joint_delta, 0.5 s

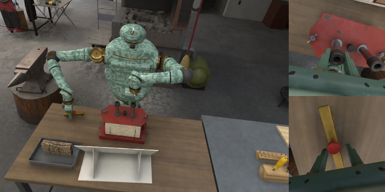R joints 49 85 -74 123 87 -75 -42, 328 -400 24, 1 0 -100, 96 27 1, 48. L joints 119 23 -100 113 136 -97 117, 404 55 257, 0 0 -100, 1 -100 0, 33. Torso joints 287. Base. Camera 1342 89 1108, -78 2 -63, -6 99 10

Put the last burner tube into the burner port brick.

R494494497492489509498500 L491499496504485508502490 B500500500
